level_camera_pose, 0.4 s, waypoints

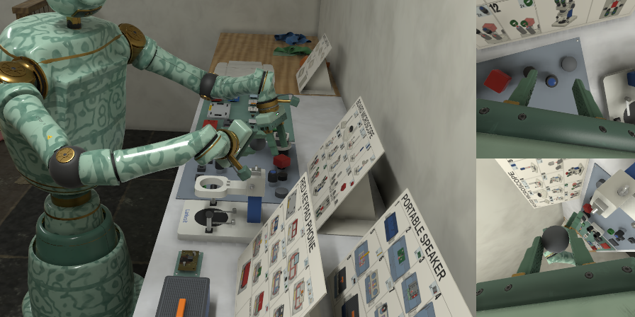R 60 547 1195, 56 31 77, -49 87 1, 41. L 148 687 1471, 30 94 -17, -49 0 -87, 57. Base. Camera 826, 1 44 90, 100 -3 0
R515637549556531577451587501041 L537672618530594483451500413057 B500500500

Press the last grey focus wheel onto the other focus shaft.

R515636549556531577451587501031 B507480473
